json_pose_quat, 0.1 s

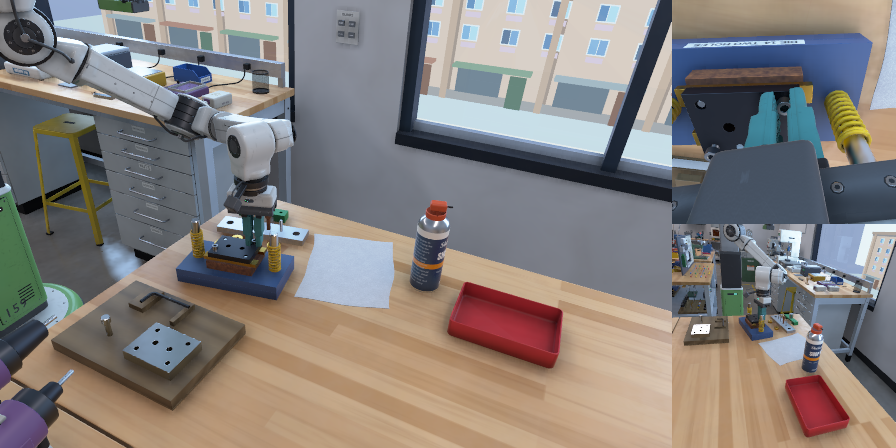R 795 74 88, 0 -1 -100, 95 31 0, 11. Base. Camera 1285 -684 667, -31 80 -51, 92 39 4
{"arm": {"position": [0.795, 0.074, 0.088], "rotation": [0.001, 0.589, 0.808, -0.002], "gripper": 0.011}, "base": [0.000, 0.000, 0.000]}

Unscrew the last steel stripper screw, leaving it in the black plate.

{"arm": {"position": [0.795, 0.074, 0.089], "rotation": [0.001, 0.535, 0.845, -0.002], "gripper": 0.026}}
